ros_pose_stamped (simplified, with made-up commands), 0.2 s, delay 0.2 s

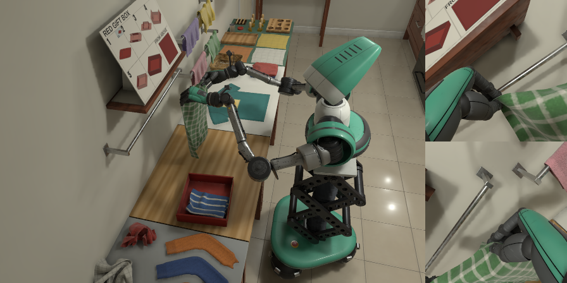R 676 -127 387, 44 89 -12, 85 -46 -26, 0, tips 13 42 124, 22 49 125, 3 50 126, -12 46 122, -28 49 109. L 695 85 426, 74 -6 -67, -67 5 -74, 0, tips 14 -45 124, 23 -51 126, 6 -50 126, -12 -47 122, -28 -49 109. Base. Camera 209 1222 1303, 22 -70 -68, -97 -26 -6
right_pose: {position: {x: 0.6761, y: -0.1269, z: 0.3869}, orientation: {x: -0.682, y: -0.308, z: -0.513, w: 0.421}}
right_gripper: {position: 0.0000}
right_thumb: {thumb_x: 0.0128, thumb_y: 0.0423, thumb_z: 0.1243}
right_index: {index_x: 0.0217, index_y: 0.0485, index_z: 0.1251}
right_middle: {middle_x: 0.0035, middle_y: 0.0498, middle_z: 0.1258}
right_ring: {ring_x: -0.0122, ring_y: 0.0464, ring_z: 0.1219}
right_little: {little_x: -0.0278, little_y: 0.0494, little_z: 0.1094}
left_pose: {position: {x: 0.6953, y: 0.0846, z: 0.4261}, orientation: {x: -0.622, y: 0.670, z: -0.297, w: 0.275}}
left_gripper: {position: 0.0000}
left_thumb: {thumb_x: 0.0144, thumb_y: -0.0445, thumb_z: 0.1237}
left_index: {index_x: 0.0225, index_y: -0.0506, index_z: 0.1258}
left_middle: {middle_x: 0.0056, middle_y: -0.0501, middle_z: 0.1259}
left_ring: {ring_x: -0.0124, ring_y: -0.0468, ring_z: 0.1218}
left_little: {little_x: -0.0276, little_y: -0.0493, little_z: 0.1091}
base: {forward: 0.0000, left: 0.0000, turn_left: 0.000}

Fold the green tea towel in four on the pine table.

right_pose: {position: {x: 0.7098, y: -0.1286, z: 0.3926}, orientation: {x: -0.687, y: -0.332, z: -0.578, w: 0.290}}
right_thumb: {thumb_x: 0.0213, thumb_y: 0.0850, thumb_z: 0.0969}
right_index: {index_x: 0.0176, index_y: 0.0244, index_z: 0.1117}
right_middle: {middle_x: 0.0056, middle_y: 0.0359, middle_z: 0.1173}
right_little: {little_x: -0.0277, little_y: 0.0493, little_z: 0.1094}
left_pose: {position: {x: 0.7171, y: 0.0859, z: 0.4122}, orientation: {x: -0.643, y: 0.656, z: -0.282, w: 0.279}}
left_thumb: {thumb_x: 0.0212, thumb_y: -0.0845, thumb_z: 0.0976}
left_index: {index_x: 0.0174, index_y: -0.0246, index_z: 0.1120}
left_middle: {middle_x: 0.0048, middle_y: -0.0365, middle_z: 0.1183}
left_ring: {ring_x: -0.0124, ring_y: -0.0474, ring_z: 0.1217}
left_little: {little_x: -0.0276, little_y: -0.0492, little_z: 0.1091}
